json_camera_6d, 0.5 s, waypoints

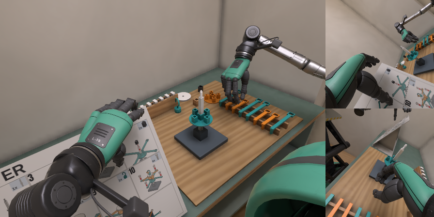R 271 -37 749, 18 91 36, -80 35 -49, 22, tips 15 28 124, 24 64 126, 6 66 125, -10 40 66, -22 39 60. L -72 58 449, 8 22 97, -32 93 -18, 96, tips 15 12 123, 21 -106 124, 4 -106 125, -13 -107 122, -28 -104 102. Base. Camera 565, -9 -81 -57
{"right": {"position": [0.271, -0.037, 0.749], "rotation": [0.572, 0.202, -0.795, -0.799, 0.354, -0.486], "gripper": 0.022, "thumb": [0.015, 0.028, 0.124], "index": [0.024, 0.064, 0.126], "middle": [0.006, 0.066, 0.125], "ring": [-0.010, 0.040, 0.066], "little": [-0.022, 0.039, 0.060]}, "left": {"position": [-0.072, 0.058, 0.449], "rotation": [0.943, 0.299, -0.143, -0.322, 0.929, -0.182], "gripper": 0.096, "thumb": [0.015, 0.012, 0.123], "index": [0.021, -0.106, 0.124], "middle": [0.004, -0.106, 0.125], "ring": [-0.013, -0.107, 0.122], "little": [-0.028, -0.104, 0.102]}, "base": [0.000, 0.000, 0.000]}

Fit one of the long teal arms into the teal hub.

{"right": {"position": [0.347, -0.015, 0.754], "rotation": [0.966, -0.104, -0.236, -0.158, 0.487, -0.859], "gripper": 0.000, "thumb": [0.017, 0.045, 0.119], "index": [0.022, 0.055, 0.122], "middle": [0.006, 0.057, 0.122], "ring": [-0.010, 0.040, 0.062], "little": [-0.021, 0.039, 0.057]}, "left": {"position": [-0.072, 0.058, 0.449], "rotation": [0.943, 0.299, -0.144, -0.322, 0.929, -0.182], "gripper": 0.096, "thumb": [0.015, 0.012, 0.123], "index": [0.021, -0.106, 0.124], "middle": [0.004, -0.106, 0.125], "ring": [-0.013, -0.107, 0.122], "little": [-0.028, -0.104, 0.102]}, "base": [0.000, 0.000, 0.000]}
